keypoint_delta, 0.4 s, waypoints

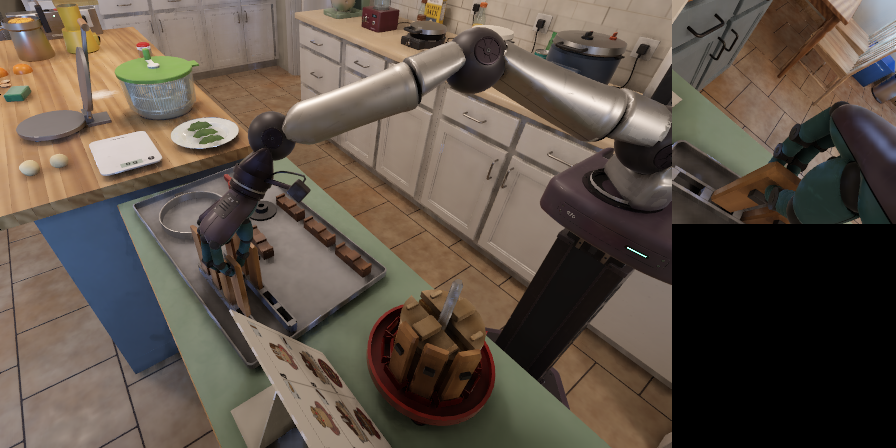R -164 492 445, 0 100 0, -73 0 -69, 7, tips 15 36 124, 23 58 125, 6 57 125, -10 40 60, -21 40 55. Base. Camera 1536, 2 66 75, 100 -4 0

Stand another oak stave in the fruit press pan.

R564471481486501501514501500t502520492i499491497m500490495r500501496l500501497
